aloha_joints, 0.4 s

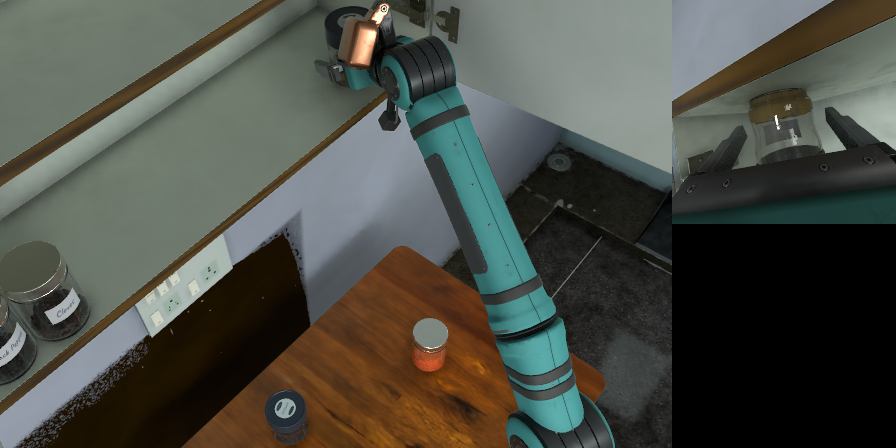R joints 6 9 44 0 63 0, 806 -79 1486, 89 -9 -44, 11 99 0, 110. Camera -3 420 2192, 57 -31 -77, -53 -84 -6
[0.101, 0.157, 0.762, -0.005, 1.107, 0.006, 1.00]

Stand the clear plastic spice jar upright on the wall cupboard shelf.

[0.100, 0.041, 0.884, -0.006, 1.102, 0.006, 1.00]
